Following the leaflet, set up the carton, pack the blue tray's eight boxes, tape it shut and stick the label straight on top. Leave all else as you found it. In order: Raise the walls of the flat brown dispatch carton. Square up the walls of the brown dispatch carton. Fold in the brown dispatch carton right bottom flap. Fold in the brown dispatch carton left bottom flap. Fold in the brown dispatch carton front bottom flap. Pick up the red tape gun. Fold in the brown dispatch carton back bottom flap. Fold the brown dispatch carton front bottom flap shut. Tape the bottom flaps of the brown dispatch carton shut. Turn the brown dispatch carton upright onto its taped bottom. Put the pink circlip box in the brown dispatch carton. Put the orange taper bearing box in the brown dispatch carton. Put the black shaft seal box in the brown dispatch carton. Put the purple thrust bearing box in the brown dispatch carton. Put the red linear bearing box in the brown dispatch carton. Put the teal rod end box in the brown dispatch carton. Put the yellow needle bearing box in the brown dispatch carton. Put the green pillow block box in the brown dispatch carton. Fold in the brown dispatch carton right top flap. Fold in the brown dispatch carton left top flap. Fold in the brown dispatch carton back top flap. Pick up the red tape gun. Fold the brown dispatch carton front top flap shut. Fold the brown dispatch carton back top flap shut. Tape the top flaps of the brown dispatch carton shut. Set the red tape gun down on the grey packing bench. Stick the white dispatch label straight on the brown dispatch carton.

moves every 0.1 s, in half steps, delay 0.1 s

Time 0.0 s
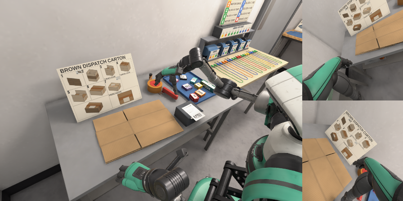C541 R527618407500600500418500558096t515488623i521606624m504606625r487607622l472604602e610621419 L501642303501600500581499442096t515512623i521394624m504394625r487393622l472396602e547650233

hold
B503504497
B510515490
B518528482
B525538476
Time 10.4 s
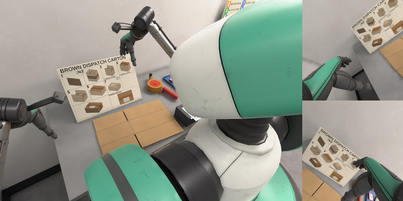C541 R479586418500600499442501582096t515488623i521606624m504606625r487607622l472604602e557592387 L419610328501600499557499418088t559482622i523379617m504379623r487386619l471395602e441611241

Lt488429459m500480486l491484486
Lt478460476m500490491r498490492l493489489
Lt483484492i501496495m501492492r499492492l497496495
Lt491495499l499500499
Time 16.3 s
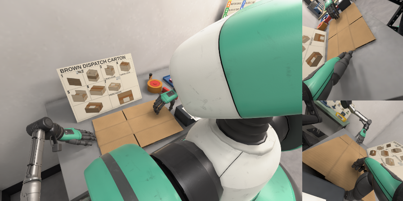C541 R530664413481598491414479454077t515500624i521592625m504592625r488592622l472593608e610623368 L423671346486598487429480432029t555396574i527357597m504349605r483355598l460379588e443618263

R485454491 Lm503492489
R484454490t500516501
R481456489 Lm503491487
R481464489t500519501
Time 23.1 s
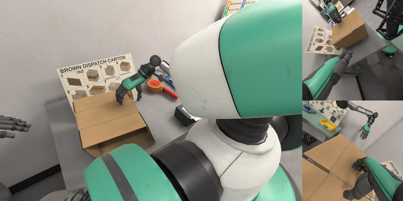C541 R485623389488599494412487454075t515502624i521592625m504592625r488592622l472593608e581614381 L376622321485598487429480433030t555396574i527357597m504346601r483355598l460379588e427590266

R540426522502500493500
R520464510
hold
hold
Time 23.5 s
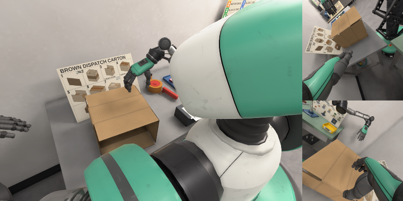C541 R493609393492600496412491454075t515502625i521592625m504592625r488592622l472593608e583607386 L376622321485598487429480433030t555396574i527357597m504346601r483355598l460379588e427590266

hold
hold
hold
hold
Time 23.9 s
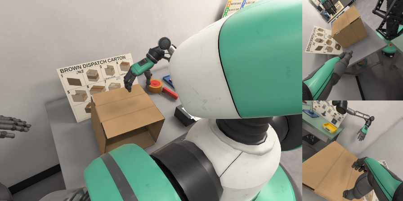C541 R493609393493600496412492454075t515502625i521592625m504592625r488592622l472593608e583607386 L376622321485598487429480433030t555396574i527357597m504346601r483355598l460379588e427590266

hold
hold
hold
hold
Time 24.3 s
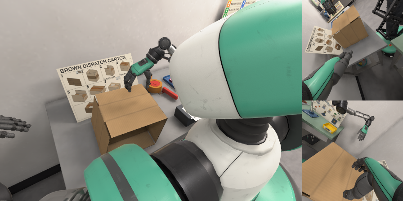C541 R493609394493600496412492454075t515502625i521592625m504592625r488592622l472593608e583607386 L376622321485598487429480433030t555396574i527357597m504346601r483355598l460379588e427590266

hold
hold
hold
hold
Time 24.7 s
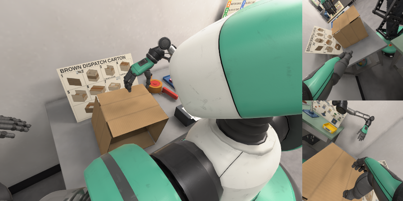C541 R493609393493600496412492454075t515502625i521592625m504592625r488592622l472593608e583607386 L376622321485598487429480433030t555396574i527357597m504346601r483355598l460379588e427590266

hold
Rt505503501i500503500m500501500l501499500
Rt532521499i501512498m500511501r500504500
Rt553547486i503532488m500530497r499517498l498506498
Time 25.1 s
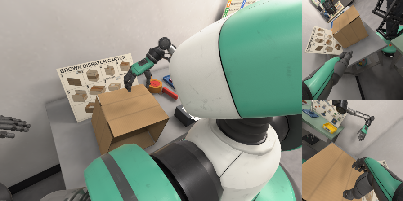C541 R493609393493600496412492454075t516502625i521593625m504592625r488592622l472593608e583607386 L376622321485598487429480433030t555396574i527357597m504346601r483355598l460379588e427590266

Rt549569468i505540479m500543489r497530492l494514493
Rt516576455i505535475m500545478r495544479l490523484
Rt487558462m500526484r496533480l491521483
Ri501508492m500512490
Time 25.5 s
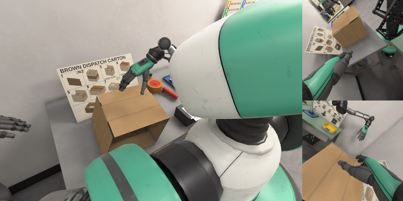C541 R493609393493600496412492454042t575584586i526638602m504644611r483635608l465610599e583607386 L376622321485598487429480433030t555396574i527357597m504346601r483355598l460379588e427590266

Rt489510494m500505496r500505494
Rt494503499i500501499r500503497l498503496
Rm500503497r500502498l499503497 B496500500
Rl500501498 B484499500
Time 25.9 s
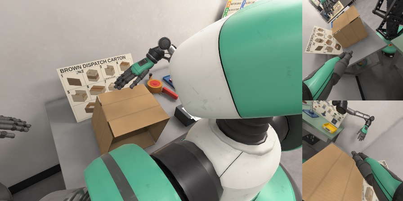C541 R493609393493600496412492454029t557603575i527643597m504652604r483645598l461619590e583607386 L376622321485598487429480433030t555396574i527357597m504346601r483355598l460379588e427590266

Rt500501499l500503497 B468498499
Rl500500499 B455497499
Rl500500499 B449497500
Rl499502498 B451497500
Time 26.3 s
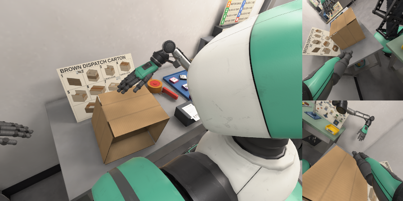C541 R500609385493600495412492454029t556604574i527643597m504653602r483645598l461621588e590607377 L383623313486598486428480433030t555396574i527357597m504346601r483355598l460379588e434590257

Rt501500500l499503497 B461498500
B477499500
Rt499500500l500501499
Rt497501500
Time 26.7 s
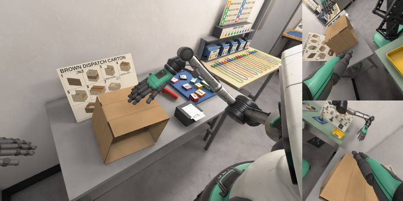C541 R512608370492600496412491454030t557604574i527643597m504653602r483645598l460623586e600607364 L394621298485598487429480433030t555396574i527357597m504346601r483355598l460379588e444590244

Rt496501500l500500499
Rt499500500l500501498
hold
Rl500501498
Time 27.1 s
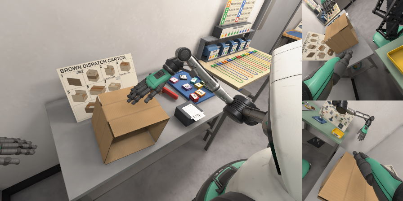C541 R510609372493600496412492454029t554604574i527643597m504653602r483645598l460622587e600607364 L393623300485598486428480433030t555396574i527357597m504346601r483355598l460379588e444590244

hold
hold
R526460520482514504500 L526532536504482492500
R551420536466530509500 L554560569508464481500
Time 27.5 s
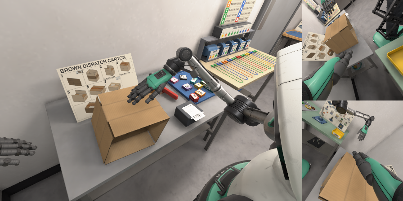C541 R511609372493600496412492454029t555604574i527643597m504653602r483645598l461621588e600607364 L394622299485598487428480433030t555396574i527357597m504346601r483355598l460379588e444590244

R561418541457538511500 L576574583509456473500
R555442538455540510500 L581568581511452469500
R546466533452542510500 L582564575512452463500
R538480526452542510500 L582556568512452460500
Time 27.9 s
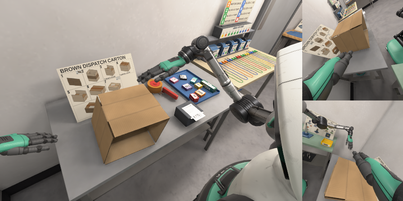C541 R521594378482594472405476481029t555604574i527643597m504653602r483645598l461621588e608607365 L408636315506599491449495414030t555396574i527357597m504346601r483355598l460379588e449601245

R535494521453542511500 L580546559509454457500
R533502520453542511500 L579538552507456454500
R530514515453540511500 L576530545506458452500
R524526511453540511500 L571524538506458452500
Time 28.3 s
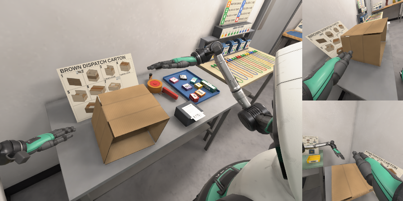C541 R528592383462578450407468521029t555604574i527643597m504653602r483645598l461621588e617613358 L426646328537593504481511402030t555396574i527357597m504346601r483355598l460379588e457614243

R521536507452540510500 L564518533504460451500
R517544505452540510500 L558514528502462450500
R512556503453540511500 L553508525502462450500
R509566498455542510500 L549506520502464448500e547534479
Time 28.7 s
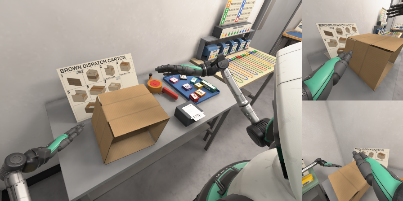C541 R532599384438552441424477561029t555604574i527643597m504653602r483645598l461621588e627626341 L442649337566572523519513403030t555396574i527357597m504346601r483355598l460379588e469626239

R505576493455542510500e514548398 L542502515502466448500
R501584489453540511500 L537500512501466446500
R494600487453540511500 L531498506501468446500
R489612483455540510500 L527496505501468446500
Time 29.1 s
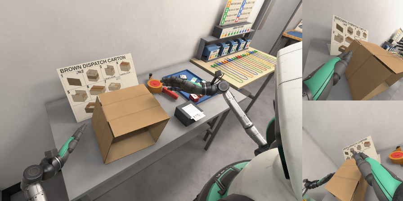C541 R532612384420530448444494583029t555604574i527643597m504653602r483645598l461621588e629633325 L451648340579547540543503410030t555396574i527357597m504346601r483355598l460379588e477631236

R484620480456538509500 L521496501501468446500
R479620476461534508500e484512411 L516496498499470447500
R478602479472524507500e497504444 L509496495499478457500
R481574482484514502500e508498478 L507498499501486472500
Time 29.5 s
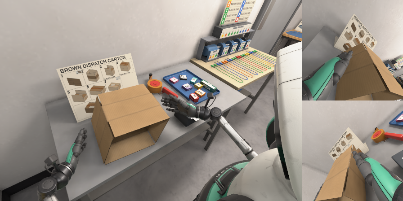C541 R528639380405508468471521593029t555604574i527643597m504653602r482645598l461621587e626638300 L455646341579513560561480424030t555396574i527357597m504346601r483355598l460379588e489637231

R474538483493506501500e513496500 L520500510502492486500
R463514478e501498504 L535500518
R461500480 L539498520
R467498480 L534498517
